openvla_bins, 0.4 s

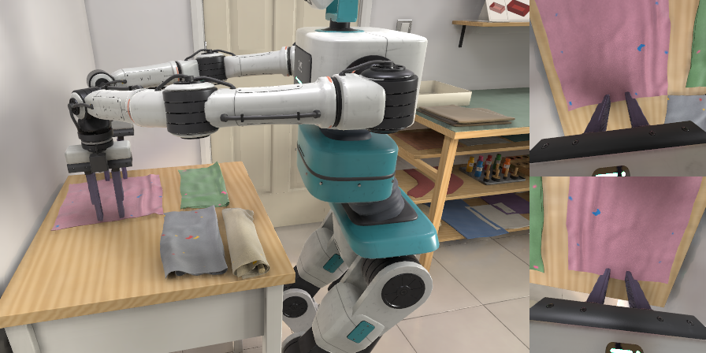R -423 -5 1100, 0 91 41, -96 12 -27, 35. L -360 84 904, 0 91 41, 96 -12 26, 35. Base. Camera 1270, 0 -91 -41

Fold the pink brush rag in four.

128 133 131 128 128 128 71 128 133 131 128 128 128 70 128 128 128
